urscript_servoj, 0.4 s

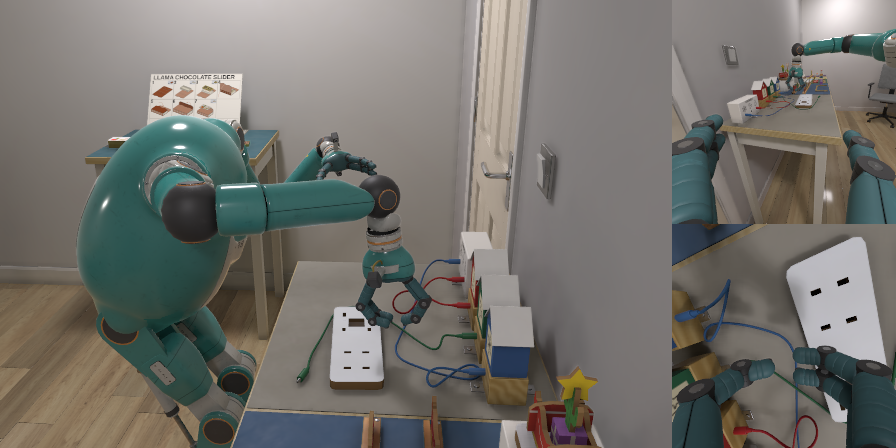R joints 87 100 -61 102 -87 81 43, 500 -455 66, 14 -9 -99, -94 29 -16, 17, tips 0 -18 129, 12 16 131, -12 16 130. L joints 30 28 31 126 -71 84 -137, 403 185 147, 25 -97 -7, -96 -24 -13, 126, tips 0 75 145, 12 -74 147, -12 -74 147. Torso joints 400. Base. Camera 430 -1385 623, -3 93 -37, 100 3 -2
servoj([1.5145, 1.7377, -1.0631, 1.7752, -1.5126, 1.4182, 0.7583]) # right
rq_move(221) # right
set_thumb([0.000, -0.018, 0.129]) # right
set_index([0.012, 0.016, 0.131]) # right
set_middle([-0.012, 0.016, 0.130]) # right
servoj([0.5176, 0.4927, 0.5332, 2.1946, -1.2321, 1.4703, -2.3972]) # left
rq_move(0) # left
set_thumb([0.000, 0.075, 0.145]) # left
set_index([0.012, -0.074, 0.147]) # left
set_middle([-0.012, -0.074, 0.147]) # left
set_torso([0.400])
set_base([0.000, 0.000, 0.0000])

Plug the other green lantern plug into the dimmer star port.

servoj([1.4504, 1.8153, -1.0312, 1.7689, -1.3715, 1.4168, -0.0719]) # right
set_base([0.000, 0.000, 0.0002])
